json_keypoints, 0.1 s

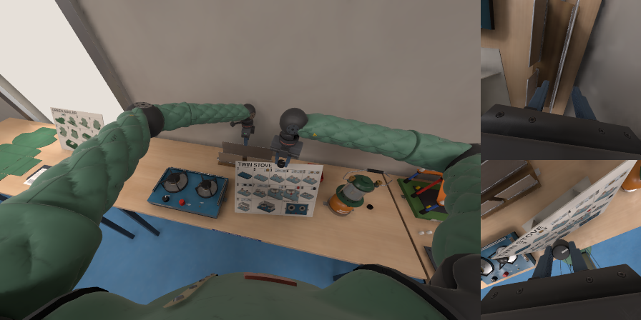R 572 -215 335, 0 -1 -100, -48 -88 1, 31. L 899 -100 168, 0 0 -100, 96 -28 0, 45. Base. Head -4 49. Camera 145 -10 860, 65 -4 -76, -7 -100 0
{"right": {"points": [571.8, -213.5, 455.2, 583.7, -192.3, 335.0, 559.5, -236.9, 335.4]}, "left": {"points": [898.3, -99.4, 288.4, 929.6, -108.5, 168.5, 867.4, -90.7, 168.4]}, "base": [0.0, 0.0, 0.000], "head": [-0.068, 0.848]}

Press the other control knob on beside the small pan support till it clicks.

{"right": {"points": [563.5, -149.4, 439.7, 566.1, -139.7, 319.7, 560.9, -159.1, 319.7]}, "left": {"points": [898.5, -99.7, 288.6, 930.0, -108.8, 168.7, 867.8, -90.8, 168.5]}}
